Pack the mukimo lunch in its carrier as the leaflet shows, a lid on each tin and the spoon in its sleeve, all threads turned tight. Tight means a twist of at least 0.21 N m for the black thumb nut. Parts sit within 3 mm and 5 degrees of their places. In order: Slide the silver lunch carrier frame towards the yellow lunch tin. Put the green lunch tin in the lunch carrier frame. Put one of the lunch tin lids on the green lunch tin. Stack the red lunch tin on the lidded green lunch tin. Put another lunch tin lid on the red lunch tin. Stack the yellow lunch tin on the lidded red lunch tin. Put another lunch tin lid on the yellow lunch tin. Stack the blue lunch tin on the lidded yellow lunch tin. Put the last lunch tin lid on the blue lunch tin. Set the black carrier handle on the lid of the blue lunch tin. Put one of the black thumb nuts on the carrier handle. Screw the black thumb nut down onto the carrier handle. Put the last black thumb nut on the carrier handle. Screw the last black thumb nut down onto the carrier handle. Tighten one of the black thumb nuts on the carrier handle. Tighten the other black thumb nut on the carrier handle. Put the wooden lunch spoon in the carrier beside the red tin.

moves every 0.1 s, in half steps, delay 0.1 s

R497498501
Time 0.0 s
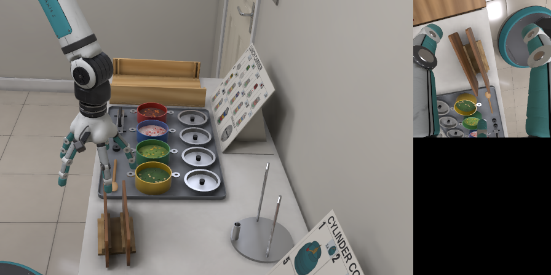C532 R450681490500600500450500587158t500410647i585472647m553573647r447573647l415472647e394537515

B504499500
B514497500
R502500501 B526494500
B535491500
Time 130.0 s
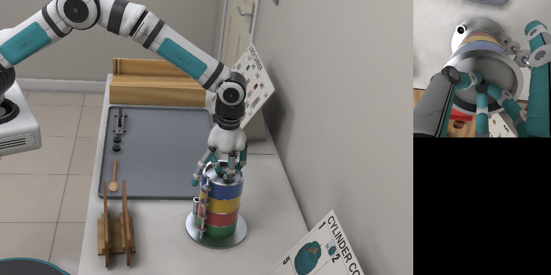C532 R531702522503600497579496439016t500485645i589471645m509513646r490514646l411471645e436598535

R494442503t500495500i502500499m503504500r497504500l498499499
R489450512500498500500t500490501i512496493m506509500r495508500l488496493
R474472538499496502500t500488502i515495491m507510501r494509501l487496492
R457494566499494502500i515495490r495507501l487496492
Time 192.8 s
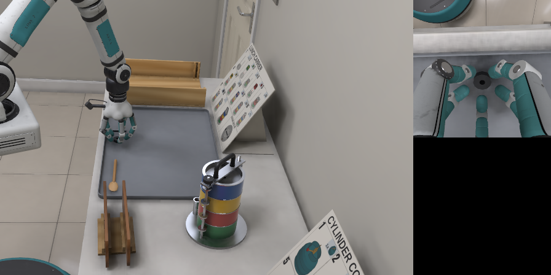C532 R443745623500600500576500565040t500472646i527492646m517523646r483522646l473491646e410591587

hold
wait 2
Rt500503500i497501500m498498500r502498500l502501500
Rt500507500i494502500m496495500r504495500l506502500
Rt500509500i491503500m494492500r506493500l509503500
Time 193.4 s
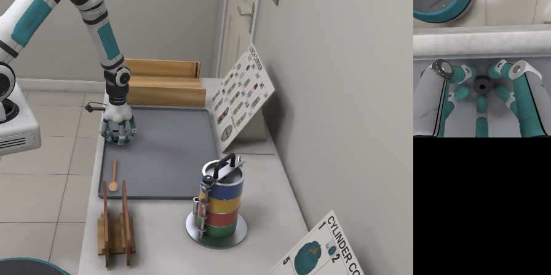C532 R443747622501600500576500565039t500473646i526492646m516522646r484522646l474491646e412593589

Rt500505500i495501500m497496500r503496500l506502500
Rt500505500i495501500m497496500r503496500l505502500
Rt500502499i497501499m499498499r502498499l502501499
Rt500505497i493503496m495494496r505494496l506502496
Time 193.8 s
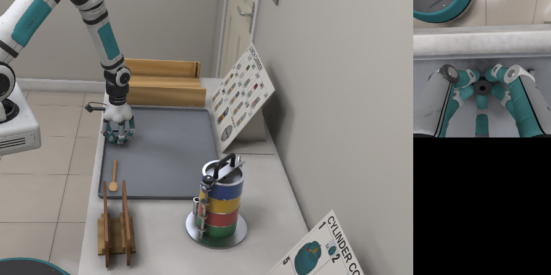C532 R443747623501600500576500565025t500480647i520493647m512517647r488517647l481494647e412593589

R499498497t500508495i488504493m493490493r508490493l511503494
Rt500509496i487504493m492489493r508489493l511503494
Rt500508496
R499488497i488505493l511503494
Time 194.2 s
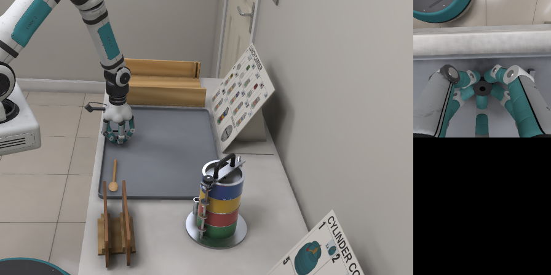C532 R443747622501600500576500565022t500482646i518494646m511516646r488516646l482494645e412593589

R499470497r509489493
R501442494500502500500t500509495
R508416486500506500500m492489493l512503494
R524406470499514502500i488506493
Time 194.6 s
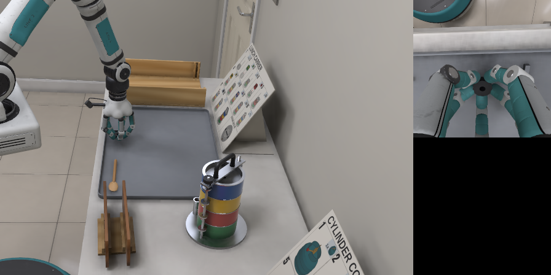C532 R443741622501600500576500564022t500482646i518494646m511515646r488515646l482495645e409589585

R543412453499524502500
R557424441500532500500
R566436434500536500500
R570442432500538500500
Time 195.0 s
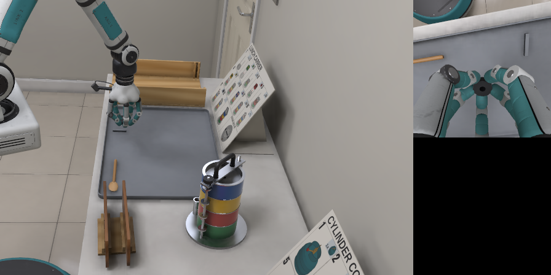C532 R451722614500600500586500551022t500482646i518494646m511516646r488515646l483495645e403580572

R574446432500538500500
R577448434498538499500
R579450435497538501500
R580450438498538499500
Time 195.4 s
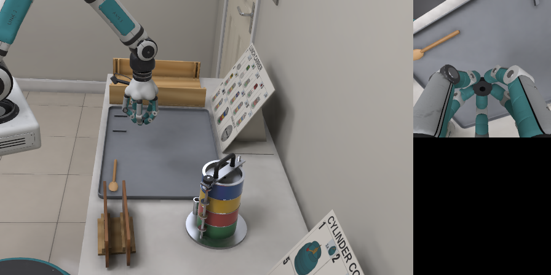C532 R467711599500600501597500525022t500482646i518494646m511516646r488515646l483495645e404577562

R583450440498538499500r510489492
R583450440500538500500
R585452441500538500500
R585452441498538499500
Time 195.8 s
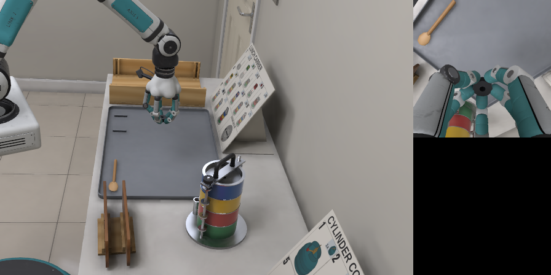C532 R485700587500600500600500497022t500482646i518494646m511516646r488515646l483495645e408578557

R585456441498538499500
R584460438498538499500
R584464435498540499500
R583468432501540498500
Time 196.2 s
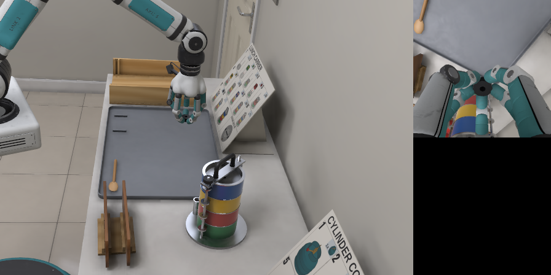C532 R504691574499600500595500468022t500482646i518494646m511516646r488515646l483495645e416581553

R581472427501538498500
R579480423498538499500
R577486420498538499500
R576492417498538499500
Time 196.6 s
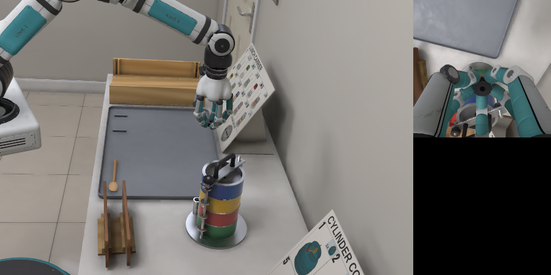C532 R522685558499600500582500442022t500482646i518494646m511516646r488515646l483495645e427588548

R572496415499538497500
R562504420499534497500
R550512434499526497500
R529512457500518500500
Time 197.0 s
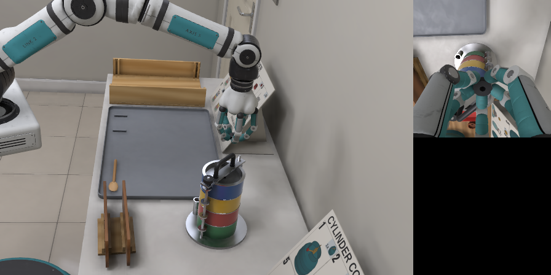C532 R538684541500600500563500422022t500482646i518494646m511516646r488515646l483495645e438600542

R511504481
Ri488507493r511490492l511502494
hold
hold
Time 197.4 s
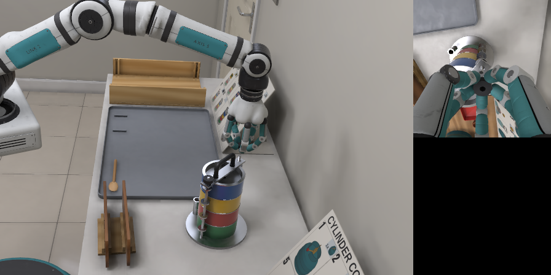C532 R542686535499600500556500417022t500482646i518494646m511516646r488516646l483495645e442605539

hold
hold
R498498503
hold
R496498502
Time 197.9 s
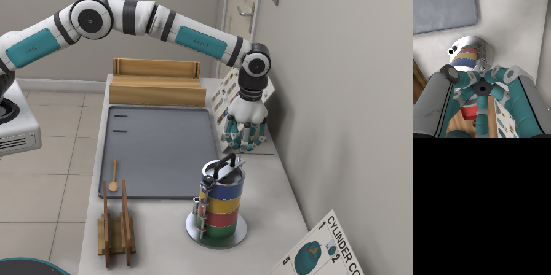C532 R542686535499600500556500417022t500482646i518494646m511516646r489516646l483495645e442605539

hold
hold
R496510502498500499500
R495522504497500501500
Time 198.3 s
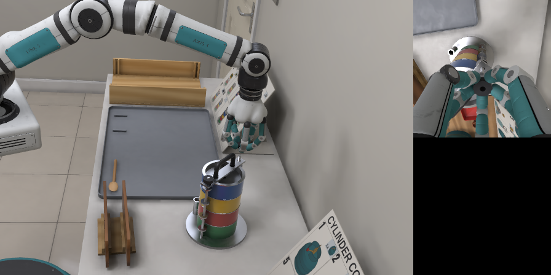C532 R542686535499600500556500417022t500482646i518494646m511516646r489516646l483495645e442605539

R494526503497500501500
R496522500
R498516499
R498512499
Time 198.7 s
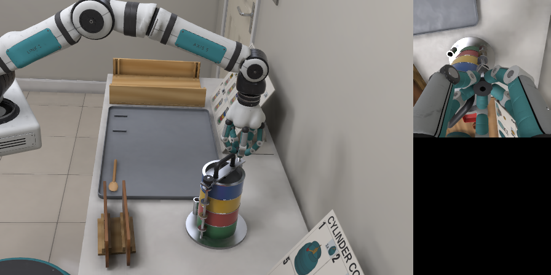C532 R541692536499600498556499417022t500482646i518494646m511516646r489516646l483495645e442606540

hold
hold
hold
hold
R497502501
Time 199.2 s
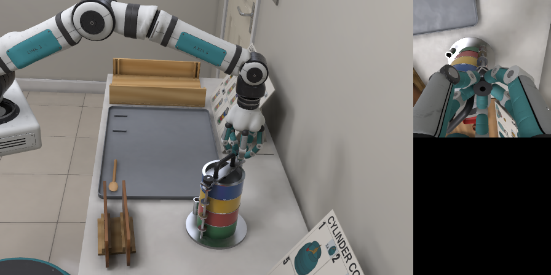C532 R541693536499600498556499417022t500482646i518494646m511516646r489516646l483495645e443606540

R497508501
R497510501
R498508499
R498504499500508500500r511489492l510501495
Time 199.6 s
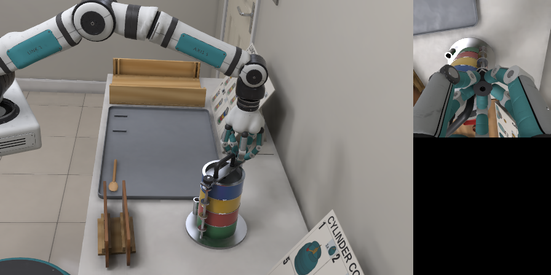C532 R541695536499600498556499417022t500482646i518494646m511516646r489516646l483495645e443607540

R497500501500516500500
R497498501500518500500
R497498501500516500500
R497498501500512500500
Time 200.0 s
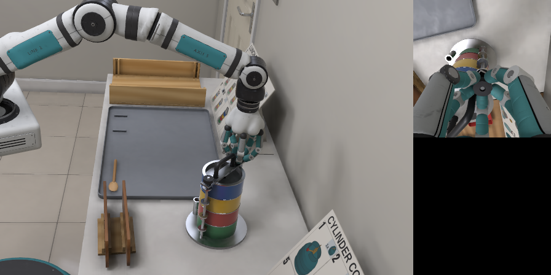C532 R541696536499600498549499413022t500482645i518494646m511516646r489516646l483495645e443607540

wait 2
R497496501t500506497i491506495m494491495r508491494l508501497
Rt500502499i497502498m498497498r503497498l503500499
Rt500499500i501500500m500501500r500501500l500500499
R497494501l499500500
R498482499t500499500m500500499r500501500
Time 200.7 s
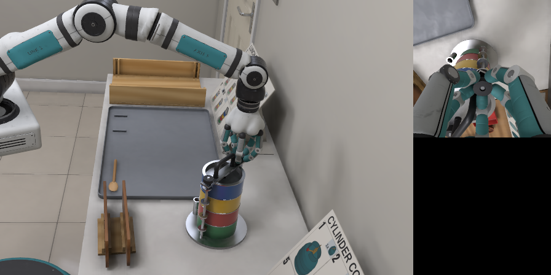C532 R541696536499600498544499410024t500481646i519494646m512517646r488517646l482494646e443607540

R498472499500498500500i501500500m500500499l499499500
R498472499501490498500t500498499m501501499r499501499l499499499
R497482498503480499500t500498500i502499500m501501501l498499500
R497490498503476499500t500497501i502499500m502502501r499501500l498499501
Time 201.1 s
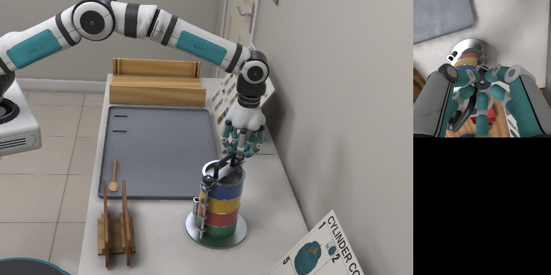C532 R541692536499600499547499412026t500480646i520494646m512517645r488518646l481494645e442606540

R498492499501478498500r499501501l498499501
R499494502501486498500t500498501l498499501
R497496501
Ri501500500
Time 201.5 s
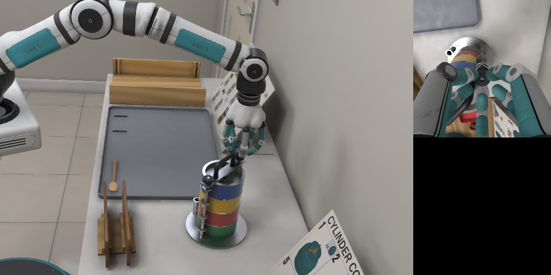C532 R542690536500600500560500420031t500477647i522493646m514519646r486519647l478493646e442605540

hold
Rt500489500i493502500m496494500r505493500l507502500
Rr509488494
Ri494502500m496495500r510486491l506502500
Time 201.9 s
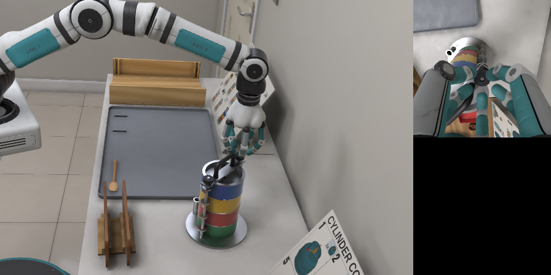C532 R541690536500600500560500420031t500471647i520494647m512517647r488517647l480493647e442605539

Ri497501500r510486490
Rr509487488
Rr509488488
Rr508488487
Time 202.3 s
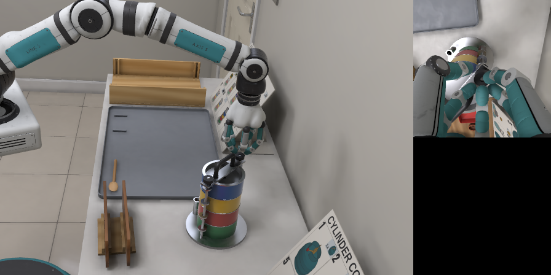C532 R541690536500600500560500420019t500466647i516495647m510513646r501499634l484495647e442605539

Rr508489486
Rr507490485
Rr506492485
Rr504494487
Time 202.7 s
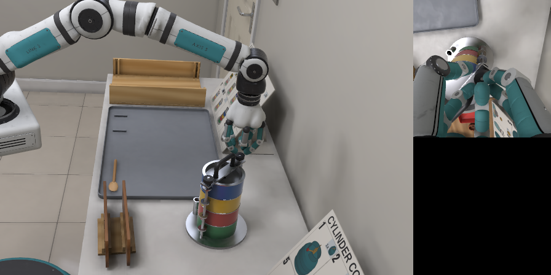C532 R541690536500600500560500420029t500466647i515495647m509513646r510486617l484495647e442605539

Rr502497490
Rr501499492
R497500501r500500493
R497512501r500500493
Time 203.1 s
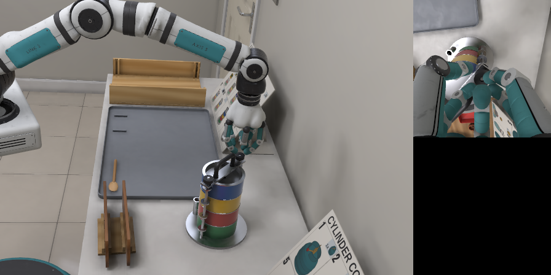C532 R541690536500600500560500420032t500466647i515495647m509513646r513482604l485495647e442605539

R497522501500508500500r500500493
R498516499500544500500r500500493
R498506499500584500500r500501494
R498506499500604500500i501501501m500501501
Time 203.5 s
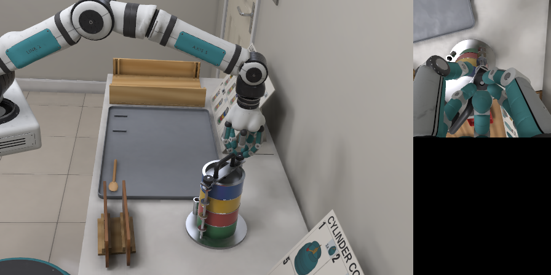C532 R542693536500600500541500409032t500466647i515494646m510513646r513483596l484495647e442606539

R497506501500610500500i502502501m500501502l501500500
R496506500500610500500l502499500
R496506500500610500500i503503501m500502502l503499499
R496504500502588501500i503503501m500504502l503498499
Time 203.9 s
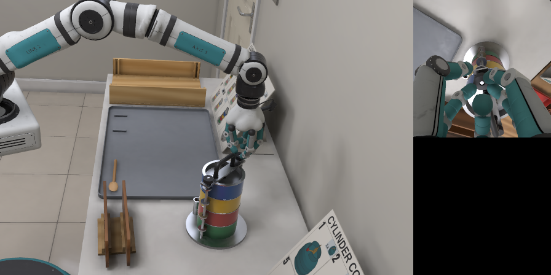C532 R542693536501600500463500407031t500466647i516495647m510512647r513483593l484495647e442606540

R497496501502546501500
R497492501500494500500i498498499m499501499l499500500
R496492500500440500500m499500498
R497492498500406500500
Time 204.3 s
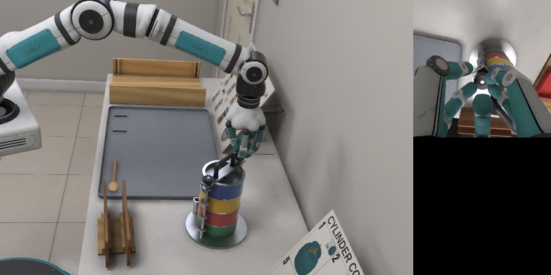C532 R542692536500600500446500416032t500466647i516496647m509514647r513483593l486494646e442606540

R498494499500394500500m501500500
R498498499500392500500
R497500501500392500500
R497500501500396500500
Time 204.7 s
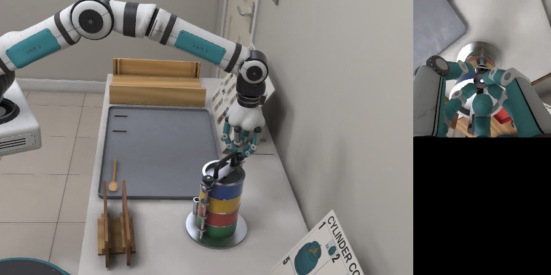C532 R542692536500600500522500402032t500466647i515495646m510513646r513483593l485495647e442606539

R497504501500428500500
R498512499
R498510499500530500500
R498506499500580500500i501501500l500501500
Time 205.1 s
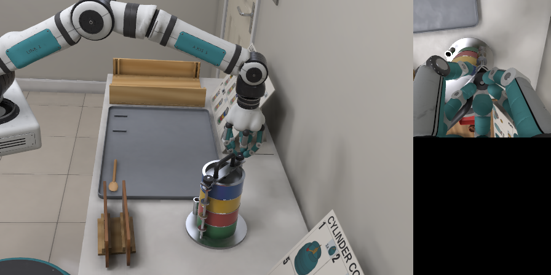C532 R542693536500600500557500418032t500466647i515494646m510513646r513483593l484495646e442606539

R498506499500604500500i502502501m499500501
R497506501500610500500m498500501l501500501
R497506501500610500500i502502502m497501501l502498501
R496506500500610500500i500500501m496502501
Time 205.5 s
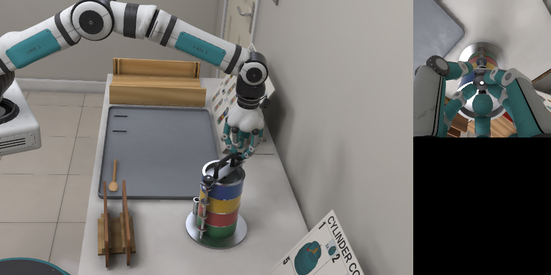C532 R542693536500600500487500401032t500466647i516496647m511512647r513483593l484496647e442606539

R496506500500598500500i499499499m495503500l503496500
R497498501500558500500
R497494501500508500500
R498492499500452500500m503499499l499502499
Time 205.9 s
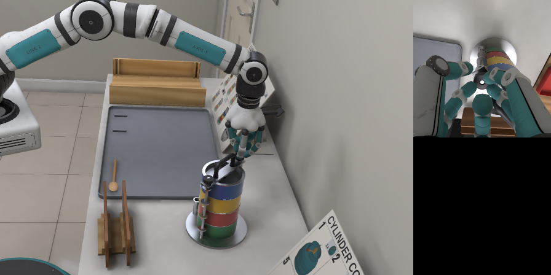C532 R542692536500600500438500421032t500466647i516495647m507514647r513483593l486493647e442606540

R497492498500410500500m505497499
R496494500500394500500m504498499l498502500
R497496501500392500500m501500500
R497498501500392500500m499501500
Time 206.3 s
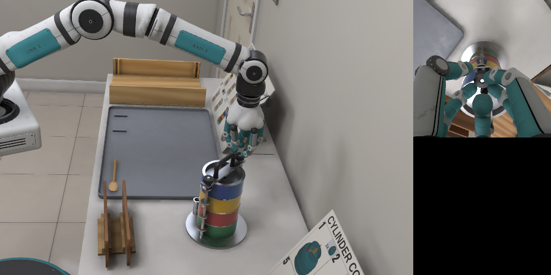C532 R541691536500600500498500400032t500466647i516495646m511512646r513483593l485495646e442605540

R498500499502392501500
R498504499502420501500
R498512499500464500500
R497512501500520500500
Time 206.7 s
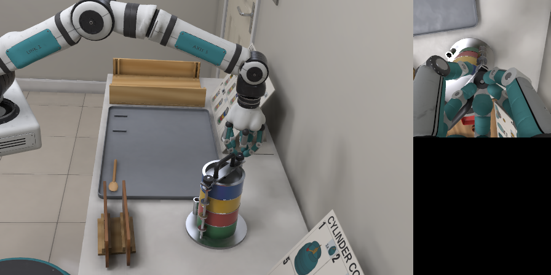C532 R542692536500600500559500419032t500466647i516495646m510513646r513483593l485495647e442606539

R497506501500570500500m500500501
R497506501500600500500i500500501
R497506501500610500500m499501502
R497506501500610500500i500501502m499502502l501498500
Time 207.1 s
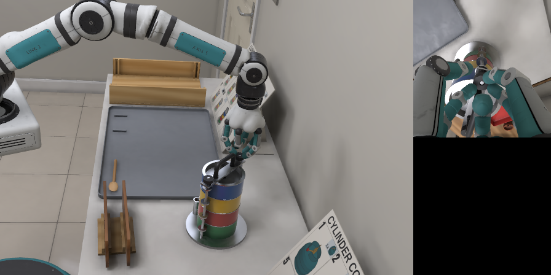C532 R542693536500600500511500401031t500466647i515494646m510512646r513483593l484496647e443606539

R497506501500610500500i501502501m499503502l501497500
R496506500500604500500i502503501m499505502l502496500
R496500500500566500500i503503500m499505501
R496492500502518501500
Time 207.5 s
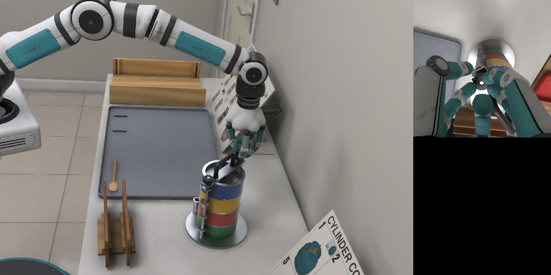C532 R542693536501600500441500419031t500466647i515496647m509513647r513483593l485493647e442606539

R497490501502462501500i500498499m501499499l499503500
R497492501500418500500
R497496501500396500500
R497496501500392500500
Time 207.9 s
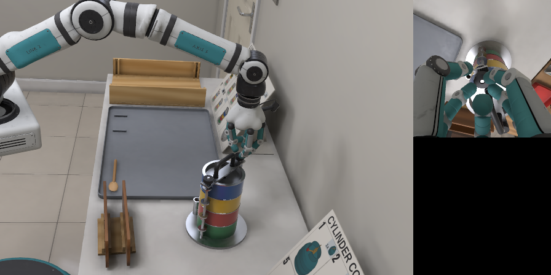C532 R541692536500600500474500404032t500466647i516495647m509514647r513483593l485495647e442606539

R498498499500392500500
R498500499500392500500
R497504501500412500500l500499500
R497510501500454500500
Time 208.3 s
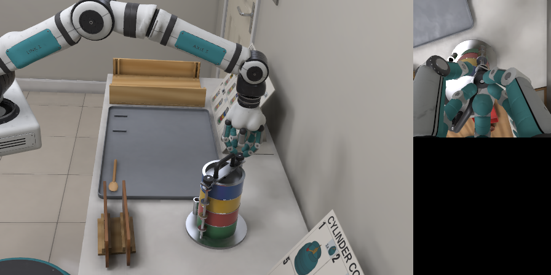C532 R542692536500600500550500413032t500466647i516494646m510513647r513483593l484496647e442606539

R497512501500508500500
R497506498500562500500i500501500
R498506499500596500500
R498506499500608500500i500503501m499500500
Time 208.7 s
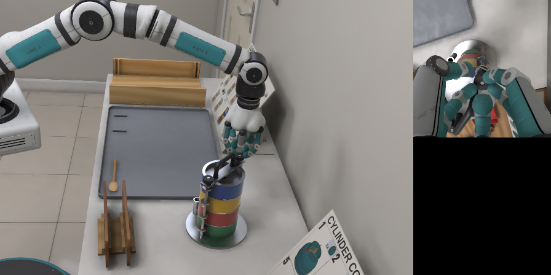C532 R541693536500600500534500406032t500466647i516494646m510513647r513483593l485496646e443606540

R498506499500610500500m498501500l500498501
R497506498500610500500i500504501
R496506500500608500500m498500500l500497502
R496502500500576500500
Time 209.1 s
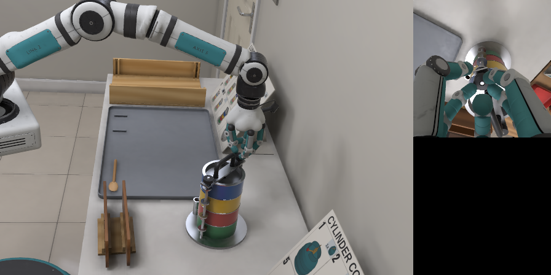C532 R542693536500600500466500406032t500466647i515495647m509514647r513483593l485495647e443606539

R496494500500530500500
R497492498500472500500i500499499m501499500l499500499
R497492498500424500500i500497498
R497494501500400500500i500498499
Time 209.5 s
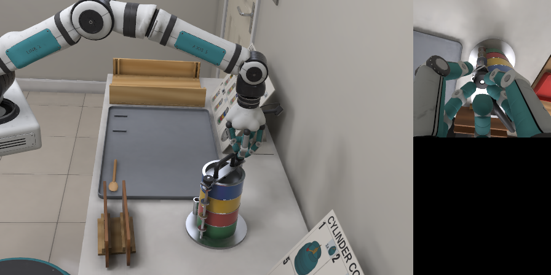C532 R542692536500600500452500412031t500466647i515496647m508513647r513483593l485494647e442606539

R497496501500392500500m501500500
R497498501500392500500
R498500499500392500500
R498502499500404500500
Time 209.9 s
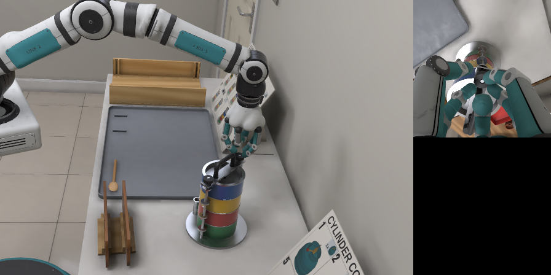C532 R541692536500600500519500402031t500466647i515495646m509513647r513483593l484495646e442606539

R497508501500444500500
R497512501500496500500
R497508501500552500500
R496506500500592500500m500501501
